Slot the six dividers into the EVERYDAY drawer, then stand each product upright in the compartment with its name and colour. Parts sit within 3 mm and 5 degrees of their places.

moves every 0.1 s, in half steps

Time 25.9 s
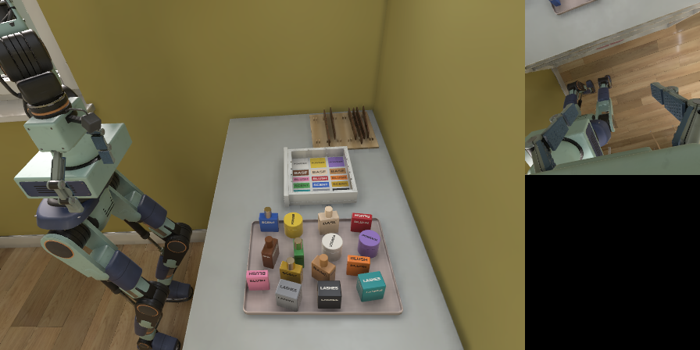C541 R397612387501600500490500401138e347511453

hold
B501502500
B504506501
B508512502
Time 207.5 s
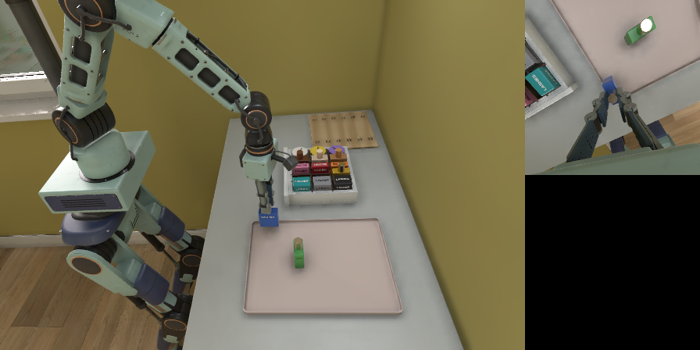C541 R485660414501600500469500405019e423529412

R525410524
R542414539500498500500
R559428556500496500500
R571452566500496500500
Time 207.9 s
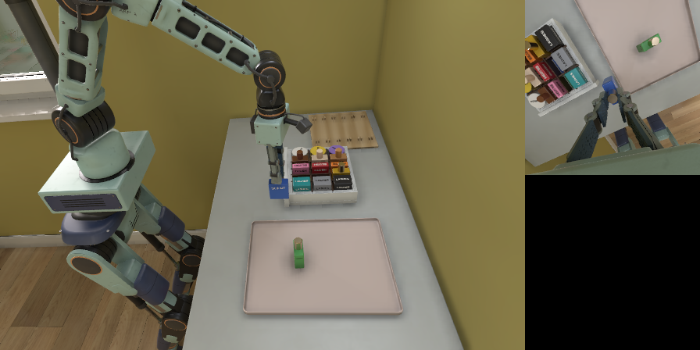C541 R495642424500600500471500404019e420525417

R578470573
R579486577500496500500
R581496579
R581502575502498498500
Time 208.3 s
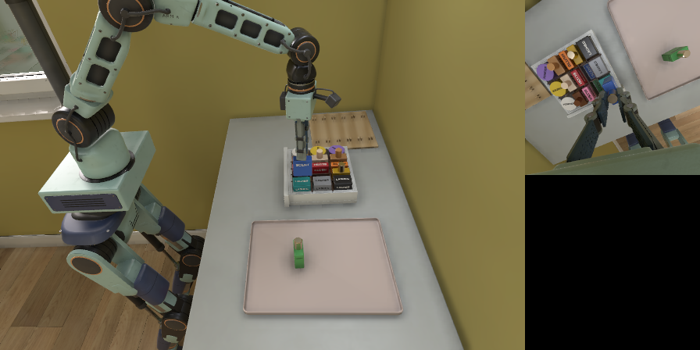C541 R513640441499600500473500404019e433533422

R576502571502498498500
R559502558
R542502543500498498500
R522500520
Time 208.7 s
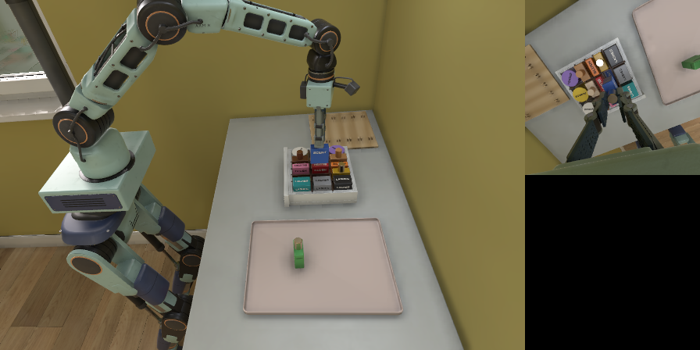C541 R525640453500600500475500403019e444543429

hold
hold
R500498500
R500504502
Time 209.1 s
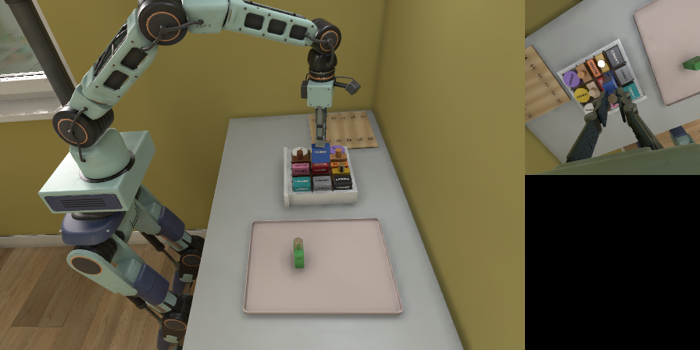C541 R525640453500600500475500403019e444543429

R502530502
R504556499e517522493
R504570499e521528492
R500566500
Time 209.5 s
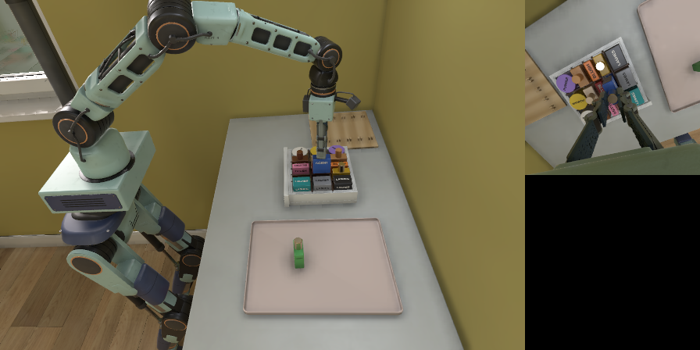C541 R526652453500600500475500403019e448547429

R498556502
R500544500
R500540500
R500534500
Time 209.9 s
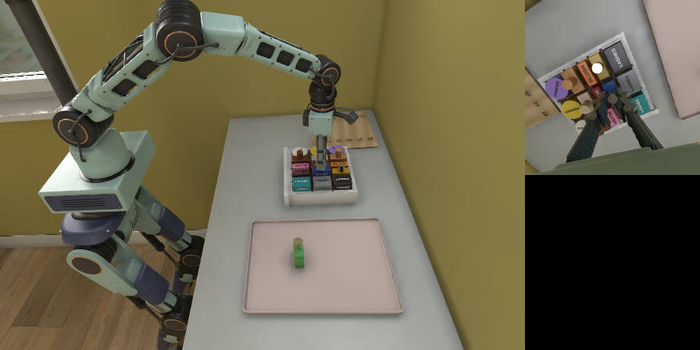C541 R526662453500600500475500403019e451552429

R500520500
hold
hold
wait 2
R498504500
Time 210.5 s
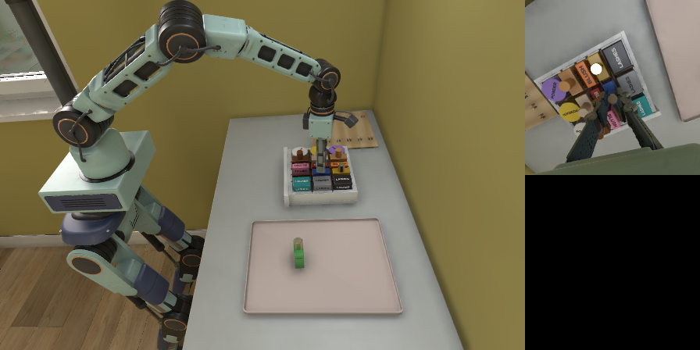C541 R526664453500600500475500403019e451553429

R498508500500500500510
R500506500500500500507
hold
hold
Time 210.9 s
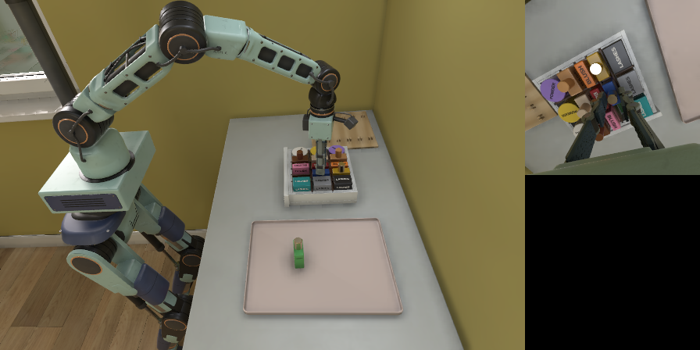C541 R525665453500600500475500403027e452553429

R500496500
R500476498
R497456492500502500500
R488456468500508500500
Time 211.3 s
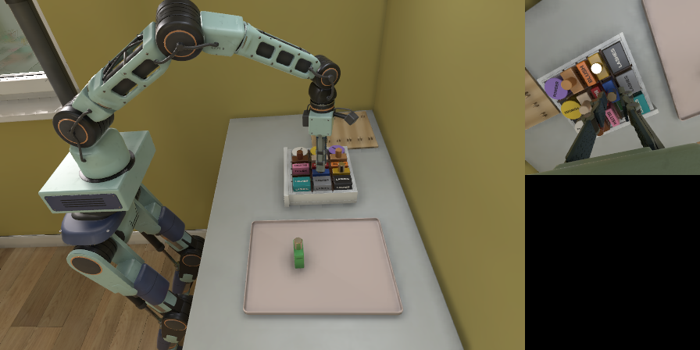C541 R525660452500600500474500403027e450550429

R478472437500514500508
R468488404500520500500
R461500387500526500500e466474445
R460506383500532500500
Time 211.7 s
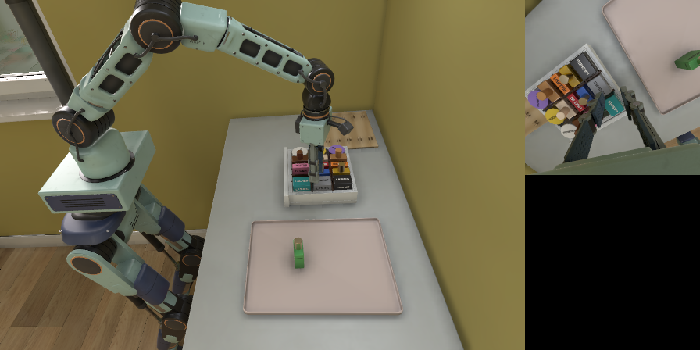C541 R519657433501600500460500408035e443544420

R460508383500534502500
R458506382500536502500
R458506384500534500500
R460506383500530500500
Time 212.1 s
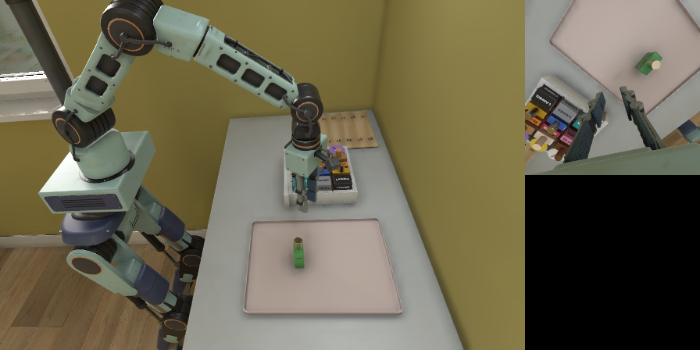C541 R510658407501600501437501422035e436540410

R463506389500526500500
R469506406500520500500
R476504435500512500500e484502470
R487502464498506500500e492502481
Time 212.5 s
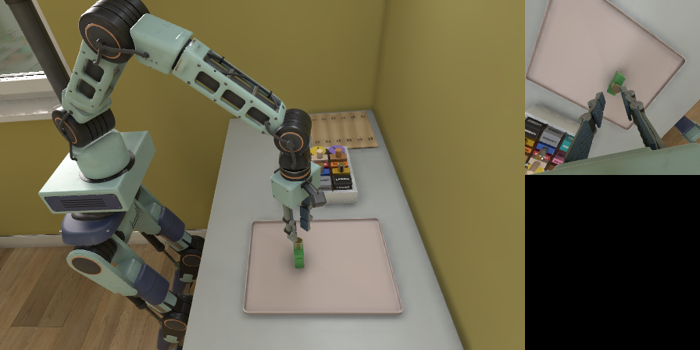C541 R503659387501600501426502433035e431540402

hold
hold
hold
R500518500500500502500
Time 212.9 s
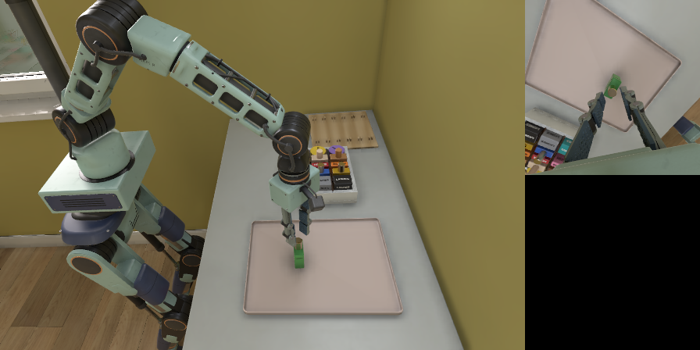C541 R502659385501600500426501433035e431540401

R502536502
R502540502
R502528500
R498516500
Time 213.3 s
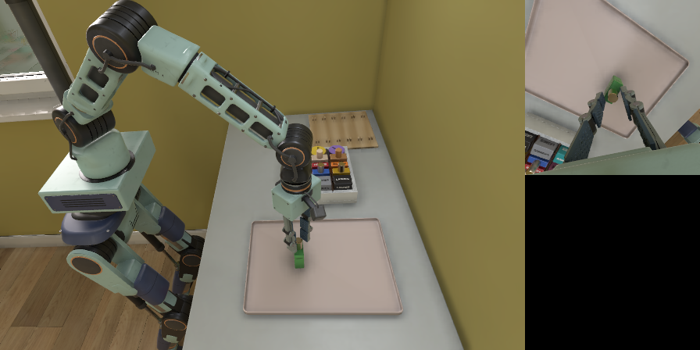C541 R503667385500600501426500433035e434544400

hold
hold
hold
R500500500500500500482
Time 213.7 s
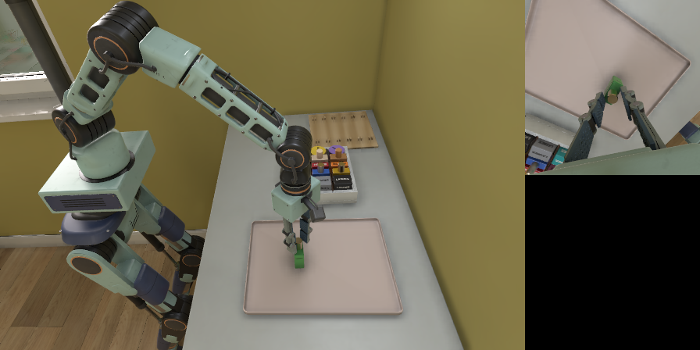C541 R503667385500600501426501433034e434544400

hold
hold
hold
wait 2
R500500500500500500495
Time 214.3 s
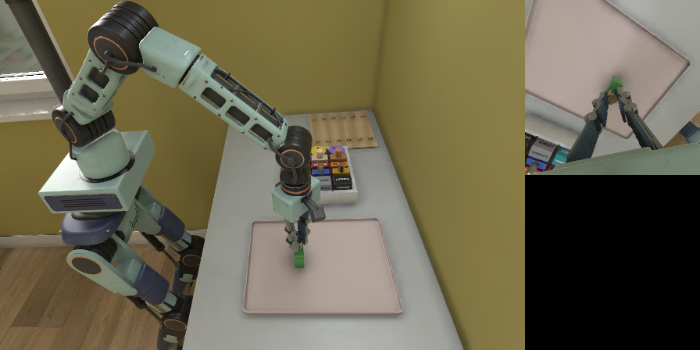C541 R503667385500600501426501433020e434544400

hold
hold
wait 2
R500476500500494500500
R501446504500486500500
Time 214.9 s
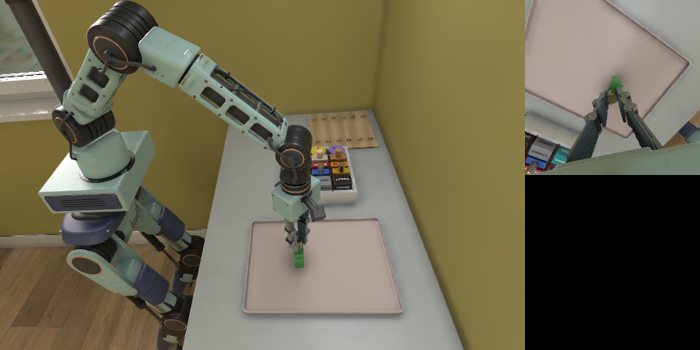C541 R503666385500600501427501432019e434543400

R502420522500470500500
R504408544500454500500
R508416566500444500500
R509434584500438500500
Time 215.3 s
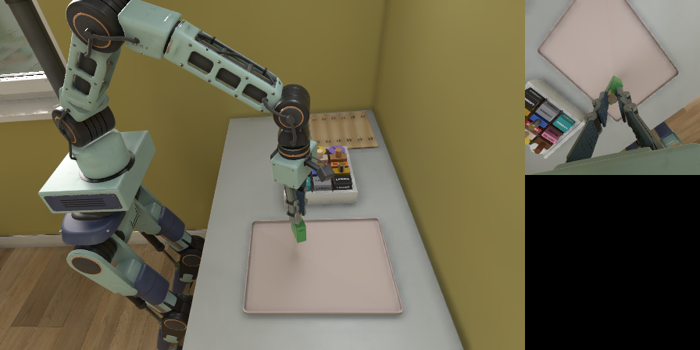C541 R503647394501600500452501413019e427535405

R511456594500434500500
R511472596500434500500e501494516
R511484596500434502500
R512492599502434500500
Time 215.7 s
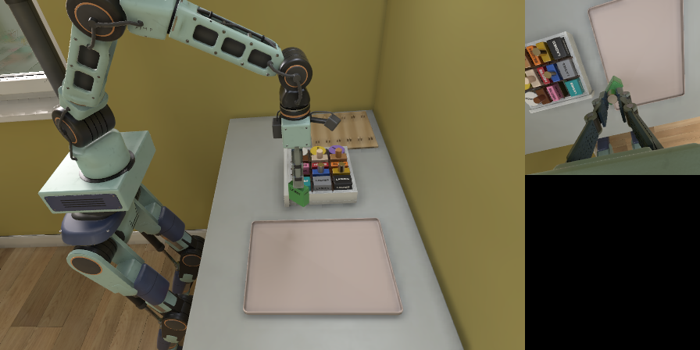C541 R506640415500600500501500400019e426532410

R513498605502434500500
R514500607500434500500
R514502609500442500500
R512502608502448500500
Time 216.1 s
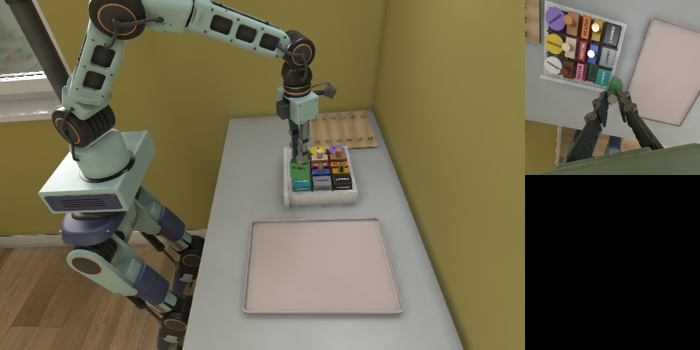C541 R509640439500600500548500412019e432534416

R510502588502462498500
R507500560502478498500e517510513
R504500532502490500500
hold
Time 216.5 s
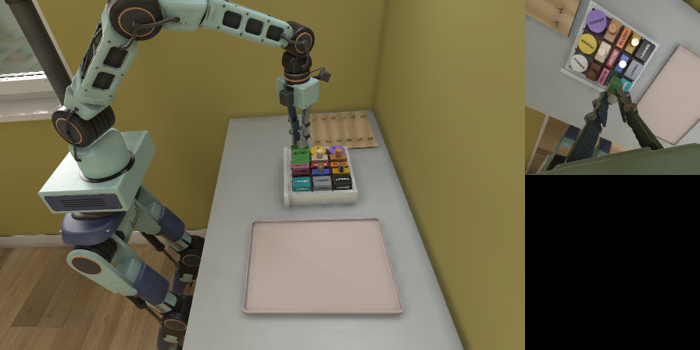C541 R510640453501600501565500424019e436536420

hold
hold
R500528500
R500558502
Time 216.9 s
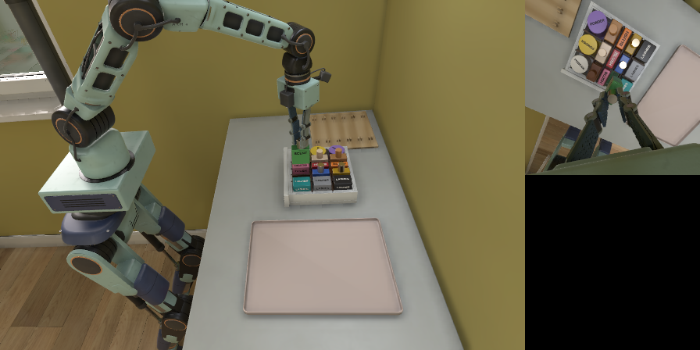C541 R510642453501600501565500424019e436537419

R500572502
R498566500
R498556500
R500546500
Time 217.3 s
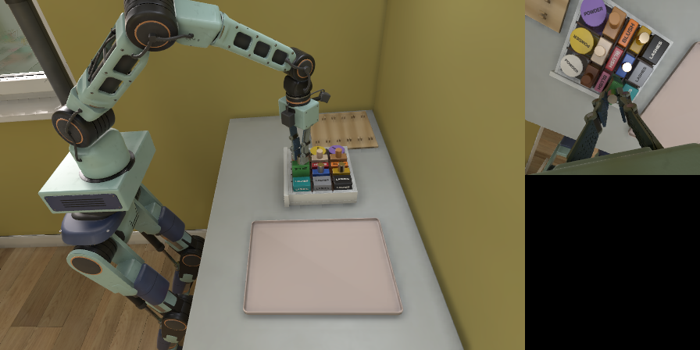C541 R510657454501600501565500424019e442542420

R500538500
R500532500
R500520500
hold
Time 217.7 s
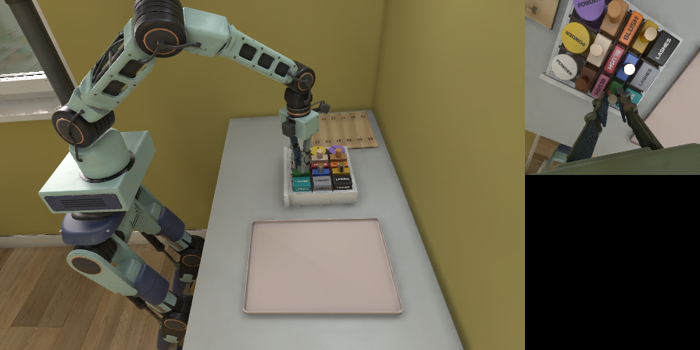C541 R510664454501600501565500424019e444545420

hold
hold
R500504500
R500508500498500498510
